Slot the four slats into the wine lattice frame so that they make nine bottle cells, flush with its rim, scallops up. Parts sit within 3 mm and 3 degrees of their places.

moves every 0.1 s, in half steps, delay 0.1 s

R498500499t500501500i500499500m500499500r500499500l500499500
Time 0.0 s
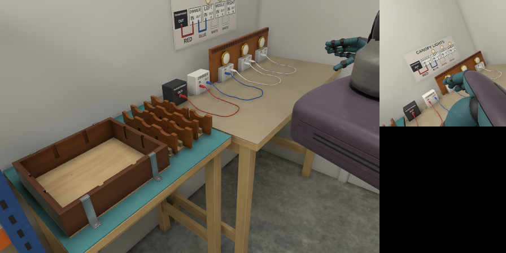C531 R608565456409532525514467594096t515488623i521606624m504606625r487607622l472604602e636475412

R480504499497502497500t500512501i500488501m500488500r500488500l500491505
R449512501495506493500t500511501i500487501l500492504
R411520503491510489500t500515501i500486501m500488500r500489500
R380528505489514485500t500513500i500488500m500488500r500489500l501490504
R361534505486518483500t500513500i500488500m500488500r500488500l500487502
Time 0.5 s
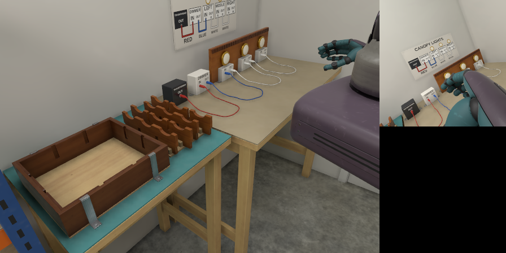C531 R600568457411536527516470594075t515502624i521591626m504593625r487594622l472594607e634474414

R351536504484518481500t500512500i500490500m500488500r500488500l500487501
R347538503482518482500t500505500i500496500m500494500r500490500
R347538503482518482500t500503500i500496500m500495500r500495500
R348538502482518482500t500502500m500496500r500497500
R348538502483520480500t500505500i500496500m500498500
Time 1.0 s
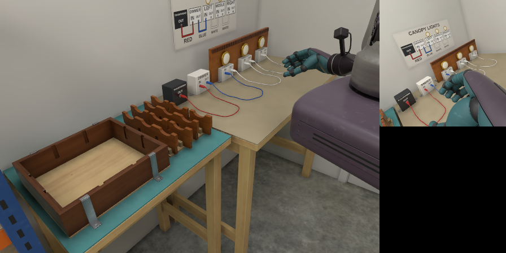C531 R572575459419549533524478594050t515514624i521579626m504580625r488579622l473580609e620473421

R350538503483520480500t501520496i500488498m500494498r500499500
R350538503483520480500t500508499i500495499m500497499
R351538504483518480500t500496500i500502500m500499500
R350538503483518480500i500507501m500502501
R350538503482520482500t500492501
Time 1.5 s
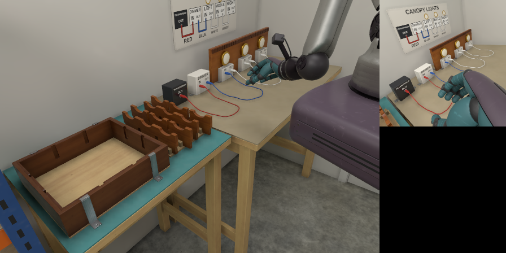C531 R543583461430562536534484593038t515522624i521574625m504576625r488578622l473580609e598475431

R350538503482520482500
R349538505482520482500
R349538505483520480500
R349538505483520480500
R349536505483520483500
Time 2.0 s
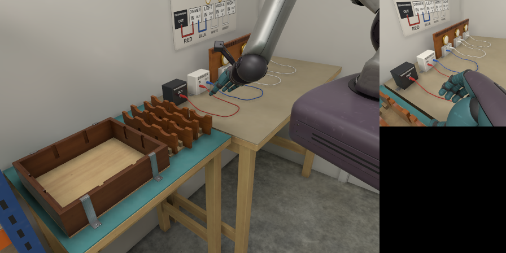C531 R514592463444575536544490589045t515517624i521577625m504577625r488578622l473580609e571478432

R351536504483520483500e393552487
R350536506483518483500e398564487
R353538506482518482500e401576486
R353538506482518482500e402584482
R367534505483516483500e409586480
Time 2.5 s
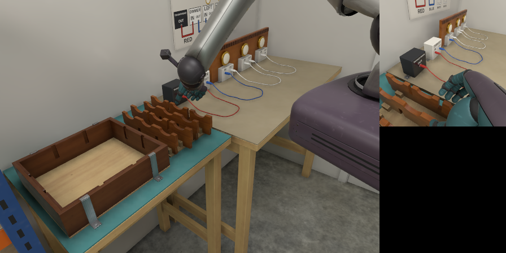C531 R484600465458584533554494584045t515517624i521577625m504577625r488578622l473580609e549489429

R385530505486514485500e419584478
R421520503491510489500e445566484
R456512502e465542489
hold
hold
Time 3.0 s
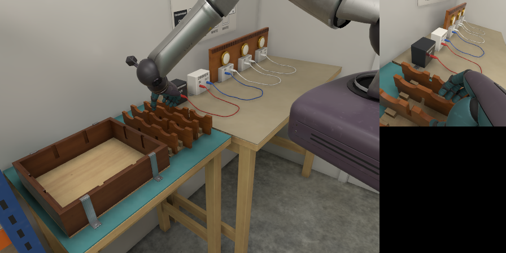C531 R466605466468590529560496580045t515517624i521577625m504577625r488578622l473580609e535503426

hold
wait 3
R504496498
R504494498
hold
hold
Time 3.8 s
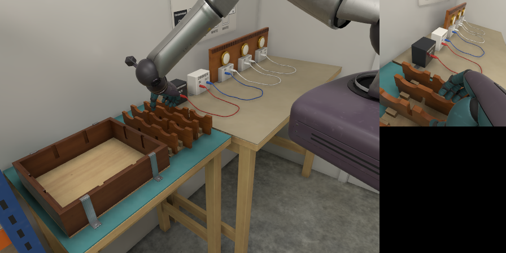C531 R466605466468590529560496580045t515517624i521577625m504577625r488578622l473580609e535503425

hold
R503500500t500502500i500499500m500499500r500499500l500498500
R497514503t500505500i500495500m500495500r500495500l500494500
R493532505
R489546507t500504500i500495500m500495500r500495500l500494500
R489552504499498502500t500504500i500495500m500495500r500495500l500495500
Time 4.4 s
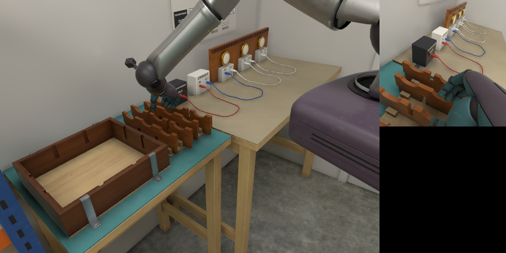C531 R465607467468590529560496580036t515521624i521572625m504572625r488574622l473574609e534504425

R493550502i500495500m500495500r500494500l500495500
R499550502t500503500i500495500m500495500r500495500l500495500
R502548501t500503500i500495500m500495500r500494500l500495500
R502550501t500504500i500495500m500495500r500494500l500495500
R501548498i500495500m500495500r500494500l500495500
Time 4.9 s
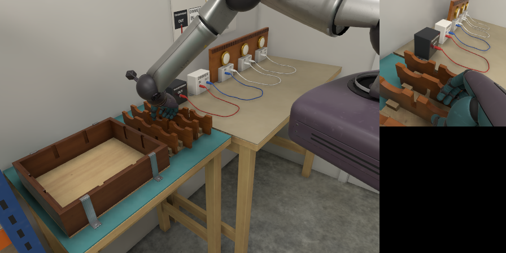C531 R464618467467590528559497580023t515526624i521564625m504564625r488565622l472566609e531514425

R501544498t500504500i500495500m500495500r500494500l500495500
R503532497t500504500i500495500m500495500r500494500l500495500
Rt499504500i500495500m500495500r500494500l500495500
Rt499504500i500495500m500495500r500494500l500495500
Rt500504500i500494500m500495500r500494500l500495500
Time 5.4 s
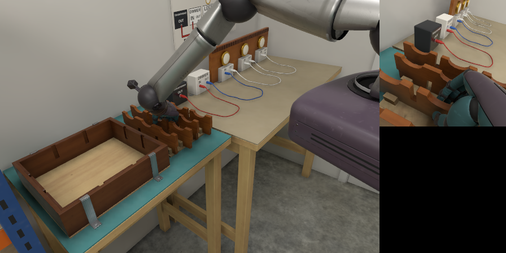C531 R464625467467590528559497580012t515531624i521558626m504557625r488556622l472559609e529519424

Rt500501500i500499500m500495500l500495500
Rt500503499i500498499m500500499r500499499l500495500
Rt500508498i500496498m500500499r500498499
Rt501512497i500494498m500499499
Rm500498499
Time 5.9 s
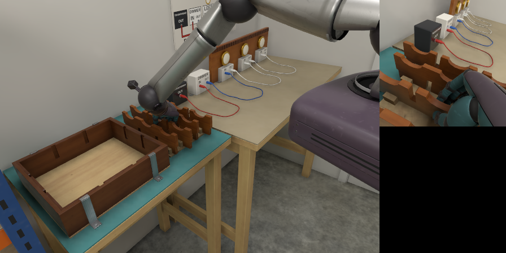C531 R464625467467590528559497580009t515532624i521556626m504556625r487554622l472552609e529519424

R503498500m500497499
R503494500i499494498r501497499l501499500
R503478500
R503456500
R503426500
R501402498
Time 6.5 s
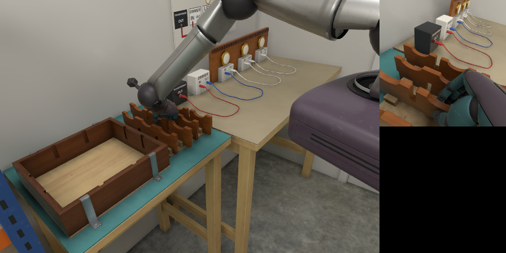C531 R464622467467590528559497580008t515532625i521556626m504555625r488553622l473552609e530517425

R497380495500496500500
R489372488500490500500
R474390475500478500500
R457422461500464500500
R445456450501456498500
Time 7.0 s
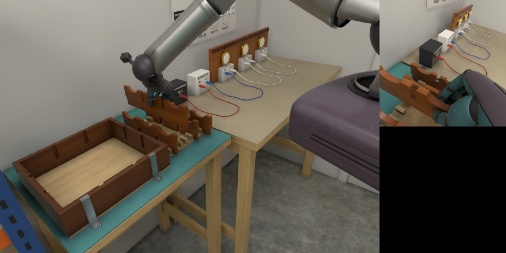C531 R461600465465590526554497584008t515532625i521556626m504555625r488552622l473551609e534502425

R439478445500450500500
R437490444500448500500
R439494445500448500500
R439496445500448500500
R437496444500450500500
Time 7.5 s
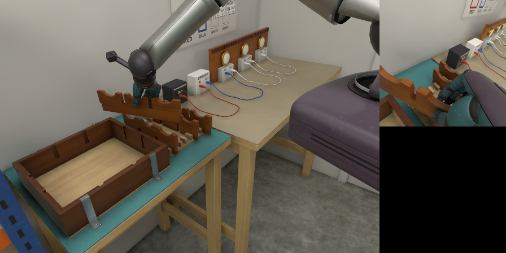C531 R448597455459590513523496597008t515532625i521556626m504555625r488552622l473551609e534497423

R437496444502450501500t499510497
R437496444502450501500
R436496445500448500500
R436496445500448500500
R436496445499448502500e492520501
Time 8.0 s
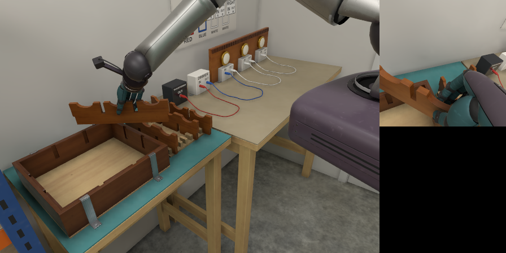C531 R435597444457590499489496599008t515532624i521556626m504555625r488552622l473551609e532497421

R436496445499448502500e489524501
R436496445499448502500
R435496444500448500500
R435496444500450500500
R435496444502450501500
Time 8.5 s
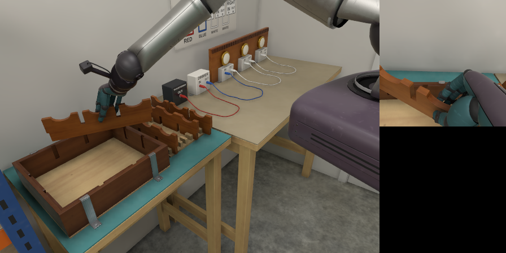C531 R422597433461591484456497590008t515532624i521556626m504555625r488552622l473551609e530501421

R435498447500450503500
R439504448500452503500
R453516460499462502500
R468528473500474500500
R485526484
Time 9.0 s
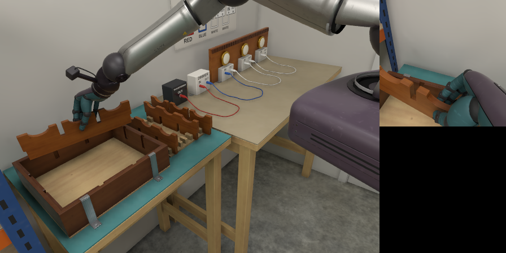C531 R410599423467590473431497572008t515532624i521556626m504555625r488552622l473551609e526509419

hold
R501504496
R504500498500498503500
hold
hold
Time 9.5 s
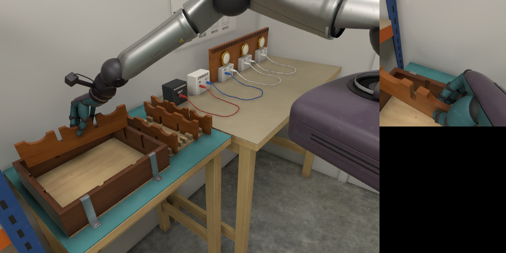C531 R408602421468590471428496569008t515532624i521556626m504555625r488552622l473551609e524514419

R503498500500500500500
hold
hold
R504496498
hold
R503502500497500500500
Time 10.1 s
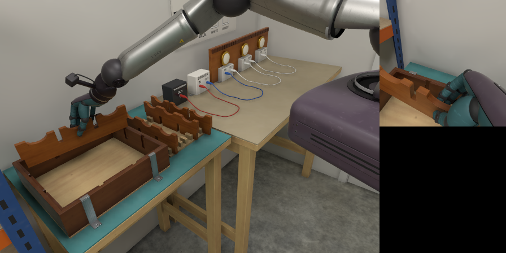C531 R408602421468590471428496569008t515532624i521556626m504555625r488552622l473551609e525514419

R500508500494498500500
R500520500
R501528498497496500500
R503532497498490499500
R501532498500484500500
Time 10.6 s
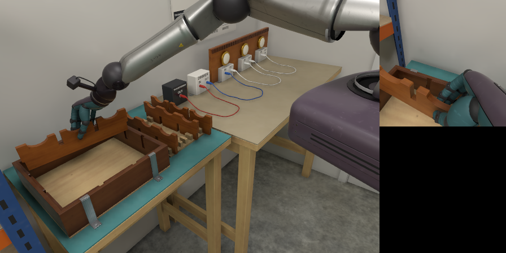C531 R408605421469590469427498568008t515532624i521556626m504555625r488552622l473551609e525518420

R503528500500480500500
R503522503499478502500
R504514501499482502500
R503508500499488502500
hold
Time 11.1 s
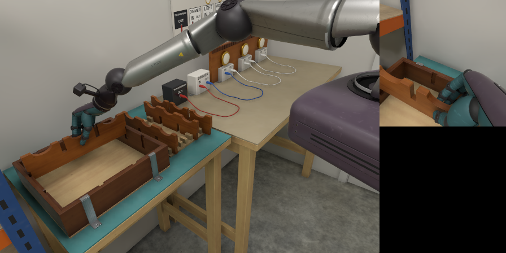C531 R408610421473590465419498558008t515532624i521556626m504555625r488553622l473551609e527529422

hold
R504498498502498501500
hold
hold
R504496498500500500500
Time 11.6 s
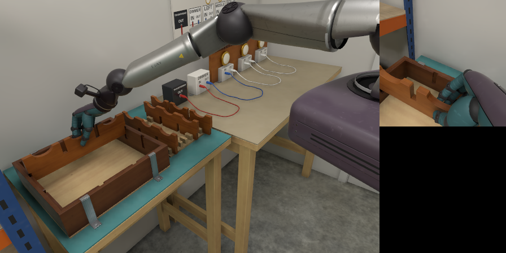C531 R408611421473590464417498556008t515532624i521556626m504555625r488553622l473551609e528532423

hold
R503498500
R503500500
R503504500
R504508498
R504510498
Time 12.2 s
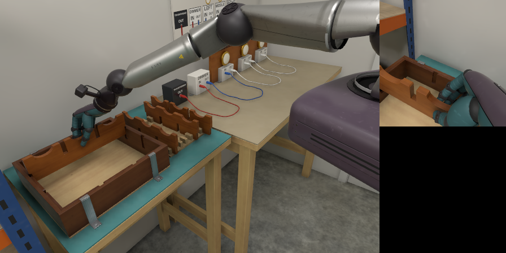C531 R408612421474590464417498556008t515532624i521556626m504555625r488553622l473551609e528532423

R504512498
R503512500
R503510500
hold
hold
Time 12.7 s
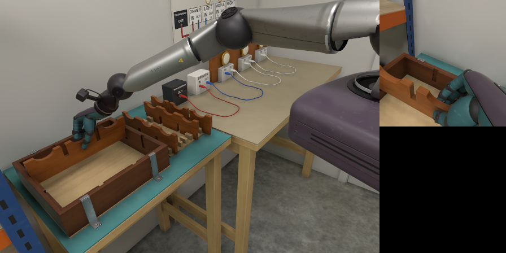C531 R408615421474590464417498556008t515532624i521556626m504555625r488553622l473551609e527534422

hold
R504498498
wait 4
Rt498510497m500499500
R504496498
hold
hold
hold
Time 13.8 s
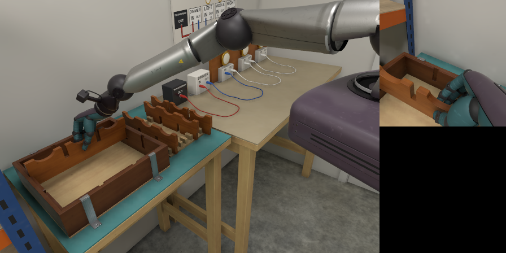C531 R408615421474590464417498556008t515532624i521556626m504555626r488553622l473551609e527535422

hold
R504500498501500498500
R504502498
R504506498
R504510498
R504514498
R504516498
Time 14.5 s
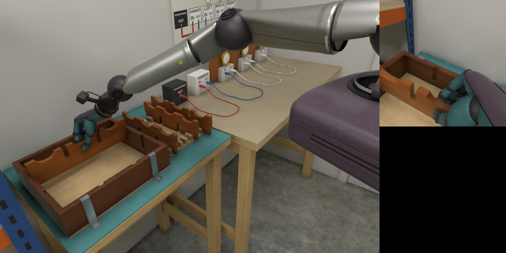C531 R408617421474590465417499556008t514533624i521556626m504555626r488553622l473551609e527536421

R504514498
hold
hold
hold
hold
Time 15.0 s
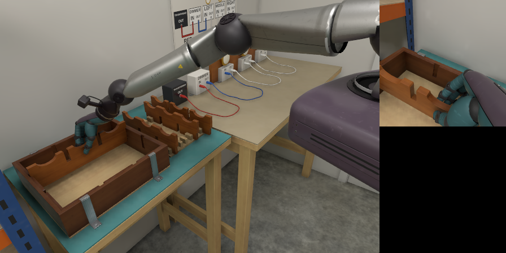C531 R408619421474590465417499556008t514533624i521556626m504555626r488553622l473551609e527538421

R503500497
R503506497t500510497m501498499r500498499
R503516497501500498500
R503526497
R504528498
R504526498
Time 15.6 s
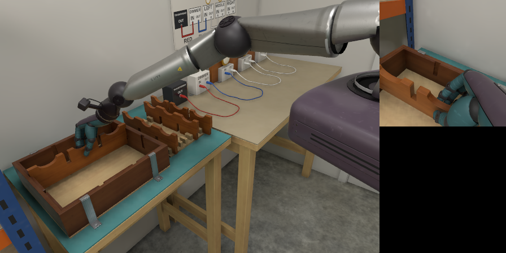C531 R408621421475590465417499556008t515533624i521556626m505555626r487553622l473551609e526539420

R506518500
R504508498
hold
hold
Rt500507498i500495498r500499499
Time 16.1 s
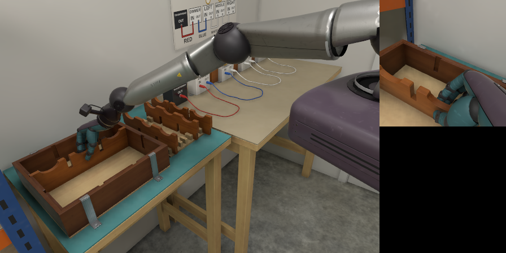C531 R408625421475590465417499556008t515533624i521556626m505555626r487553622l473551609e526542419

R504496498t500503500i500498500m500499500r500499500
R504494498t500499500i500501500m500501500r500501500l500501500
R504486498t500497500i500503500m500504500r500503500l500504500
R503462497t500495500i500505500m500505500r500505500l500506500
R503430500t500484499i500520499m500519499r500518500l499521500
R510398506499506502500t500489500i500516499m500515500r501514499l500521500
R523384517500512500500t500493500i500511499m500512500r501510499l500516500e517384530
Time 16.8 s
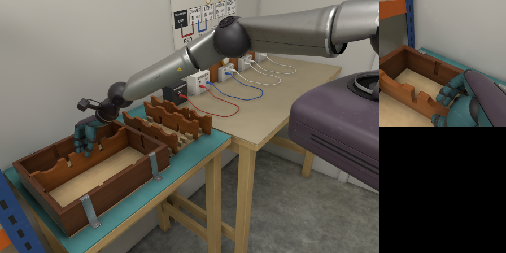C531 R408617421475590465418499557036t515520624i521572626m505571625r487567622l472569610e527536421

R545402533500524500500r500507500l500507499e516362521
R565436550500536500500l500503500e512356505
R580470563500546500500i500499500e511368491
R586488571500550500500e512400492
R588494573500552500500
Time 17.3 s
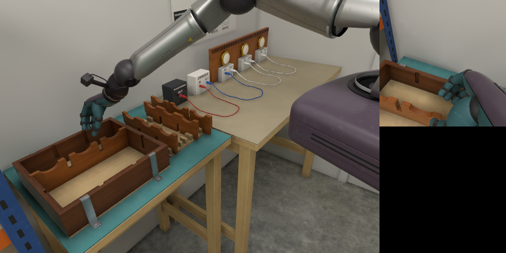C531 R417605429468590471430498571040t515519625i521574625m505574626r487574622l472577609e529514423

R588498573500552500500
R588498573500552500500
R586498571502552501500
R585498570502552501500
R583498569502552501500
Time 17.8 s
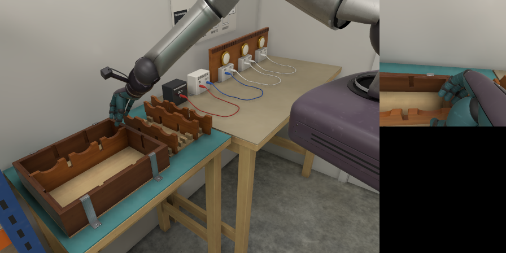C531 R435605445460590486462498592040t515519625i521574625m505574626r487574622l473577609e536503427

R582498570502552501500e533490520
R584500572500552500500
R585500570500550500500
R584500572500550500500
R583500569502550501500
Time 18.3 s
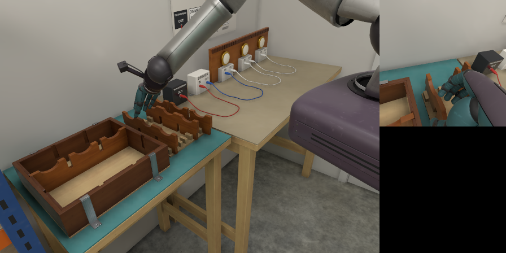C531 R449605458457590499492498600040t515519625i521574625m505574626r487574622l473577609e541501430

R584498572503552500500
R582498570503552500500
R582498570501552498500
R584500572500552500500e520508514
R584500572500552500500e523512517
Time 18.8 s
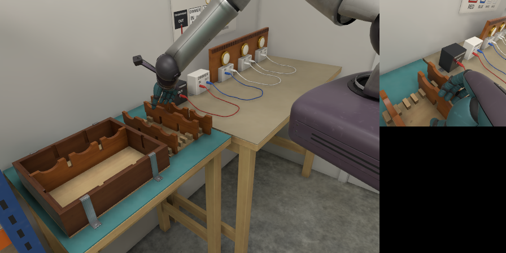C531 R464605472459590514526497596040t515519625i521574625m505574626r487574622l473577609e545500431

R582500570500550500500
R578502566500548500500
R564516555502540501500
R547528540500530500500
R530528523501518498500
